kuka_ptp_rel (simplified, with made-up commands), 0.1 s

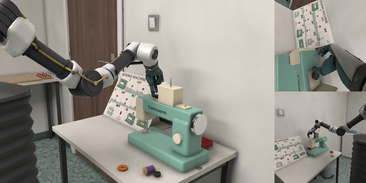R joints 44 15 70 21 -76 -36, 648 -341 255, 11 -21 -97, 89 45 0, 49, tips 22 15 125, 24 79 126, 7 79 125, -10 40 66, -21 39 60. Torso joints 400. Base. Camera -429 -879 559, 84 49 -24, 51 -86 1

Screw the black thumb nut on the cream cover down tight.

PTP_REL {A1 0.37, A2 0.58, A3 -0.81, A4 0.62, A5 0.32, A6 -0.48}
GRIP(46.7)
SET_thumb({thumb_x -1.3, thumb_y -0.2, thumb_z 0.0})
